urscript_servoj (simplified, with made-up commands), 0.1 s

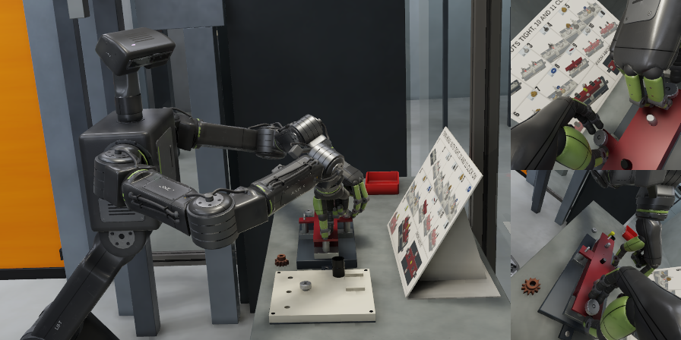R joints 81 43 -74 92 107 -71 -41, 488 -119 88, 0 0 -100, 7 100 0, 26, tips 15 26 124, 23 68 126, 6 68 125, -10 41 64, -21 38 58. L joints 73 22 -66 97 50 -82 43, 539 8 89, 1 0 -100, -91 41 -1, 26, tips 15 -27 124, 24 -68 126, 6 -67 125, -9 -40 62, -22 -39 56. Torso joints 392. Base. Camera 525 -1689 703, -12 95 -28, 99 10 -7
right: servoj([1.4074, 0.7548, -1.2867, 1.6056, 1.8651, -1.2380, -0.7086])
right: rq_move(185)
right: set_thumb([0.015, 0.026, 0.124])
right: set_index([0.023, 0.068, 0.126])
right: set_middle([0.006, 0.068, 0.125])
right: set_ring([-0.010, 0.041, 0.064])
right: set_little([-0.021, 0.038, 0.058])
left: servoj([1.2822, 0.3814, -1.1456, 1.7007, 0.8716, -1.4286, 0.7531])
left: rq_move(187)
left: set_thumb([0.015, -0.027, 0.124])
left: set_index([0.024, -0.068, 0.126])
left: set_middle([0.006, -0.067, 0.125])
left: set_ring([-0.009, -0.040, 0.062])
left: set_little([-0.022, -0.039, 0.056])
set_torso([0.392])
set_base([0.000, 0.000, 0.0000])

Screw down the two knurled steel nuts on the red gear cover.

right: servoj([1.4252, 0.6432, -1.2875, 1.4135, 2.0031, -1.4505, -1.1079])
right: rq_move(209)
right: set_thumb([0.015, 0.030, 0.124])
right: set_index([0.023, 0.062, 0.125])
right: set_middle([0.007, 0.064, 0.125])
right: set_ring([-0.010, 0.041, 0.066])
right: set_little([-0.021, 0.039, 0.059])
left: servoj([1.2974, 0.2887, -1.1756, 1.6941, 0.7088, -1.6582, 1.1305])
left: rq_move(209)
left: set_thumb([0.015, -0.030, 0.125])
left: set_index([0.024, -0.062, 0.126])
left: set_middle([0.007, -0.063, 0.126])
left: set_ring([-0.010, -0.040, 0.066])
left: set_little([-0.021, -0.039, 0.059])
set_base([0.000, 0.000, -0.0001])
